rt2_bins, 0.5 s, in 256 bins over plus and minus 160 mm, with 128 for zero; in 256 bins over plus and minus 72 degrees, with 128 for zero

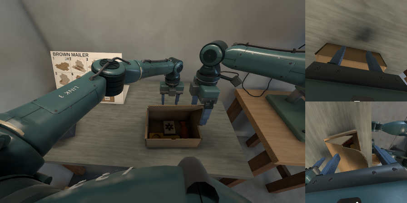R 446 -64 224, -18 -5 -98, -95 -26 18, 100. L 582 57 97, -10 -2 -99, 26 -97 -1, 60. Base. Head 15 46. Camera 107 21 588, 67 18 -72, 26 -96 0

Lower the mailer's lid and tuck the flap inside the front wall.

0 102 180 119 128 127 129 23 127 128 127 128 128 128 116 128 128 128 128 128
